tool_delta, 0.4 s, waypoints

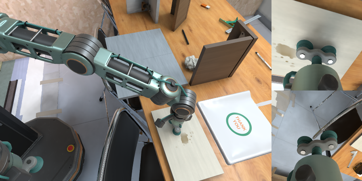R -231 392 58, 0 100 0, 51 0 86, 40. L 144 677 281, 0 100 -1, -24 1 97, 0. Camera 696, -2 83 56, 100 2 0

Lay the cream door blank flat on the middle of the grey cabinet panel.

R500500500 L501500443500499500500
